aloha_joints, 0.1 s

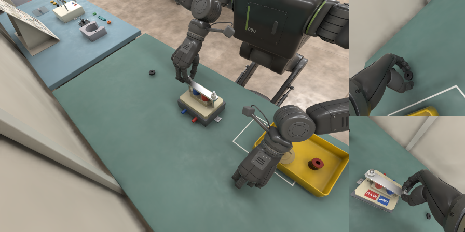R joints 129 30 -102 119 -104 80 -88, 472 -58 133, 1 0 -100, 100 -1 1, 9, tips 15 32 124, 24 55 125, 7 58 125, -10 43 56, -22 42 51. L joints 121 55 -120 104 -114 51 -120, 581 274 15, 0 0 -100, -100 1 0, 37, tips 14 -20 124, 23 -72 125, 6 -73 125, -10 -40 66, -21 -39 59. Torso joints 177. Base. Camera 795 287 606, -31 -47 -83, -71 69 -13
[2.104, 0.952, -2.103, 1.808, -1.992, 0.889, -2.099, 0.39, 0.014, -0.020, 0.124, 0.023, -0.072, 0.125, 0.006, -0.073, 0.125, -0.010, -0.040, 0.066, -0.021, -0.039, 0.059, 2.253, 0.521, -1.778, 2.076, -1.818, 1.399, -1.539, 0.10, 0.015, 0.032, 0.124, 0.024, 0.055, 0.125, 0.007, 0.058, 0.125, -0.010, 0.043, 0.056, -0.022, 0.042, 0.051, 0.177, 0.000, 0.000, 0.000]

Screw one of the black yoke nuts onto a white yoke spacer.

[2.104, 0.952, -2.103, 1.808, -1.992, 0.890, -2.099, 0.38, 0.015, -0.020, 0.124, 0.023, -0.072, 0.125, 0.006, -0.073, 0.125, -0.010, -0.040, 0.066, -0.021, -0.039, 0.059, 2.247, 0.523, -1.782, 2.085, -1.829, 1.397, -1.530, 0.00, 0.015, 0.041, 0.122, 0.023, 0.052, 0.124, 0.006, 0.053, 0.123, -0.010, 0.042, 0.056, -0.021, 0.041, 0.051, 0.177, 0.000, 0.000, 0.000]
